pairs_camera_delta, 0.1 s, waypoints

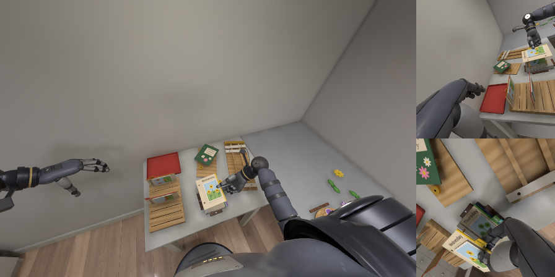R 53 235 675, -93 36 -9, 16 60 79, 1, tips 15 39 124, 23 54 125, 6 55 125, -10 42 56, -22 41 51. L -435 159 519, 23 60 77, -64 69 -35, 96, tips 15 12 123, 21 -106 124, 4 -106 125, -13 -107 122, -28 -104 102. Base. Camera 771, 0 -68 -74

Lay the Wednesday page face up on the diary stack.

R: position x=+6 y=+13 z=+18 rotation rx=-3.2 ry=-2.1 rz=+2.8 grip=-1 thumb thumb_x=+2 thumb_y=+19 thumb_z=-7 index index_x=-1 index_y=-10 index_z=-4 middle middle_x=-1 middle_y=-8 middle_z=-4 ring ring_x=+0 ring_y=+0 ring_z=+0 little little_x=+1 little_y=-1 little_z=+1 | L: position x=+0 y=+0 z=+0 rotation rx=+0.0 ry=-0.7 rz=-0.3 | base forward=+0 left=+0 turn_left=+0.1
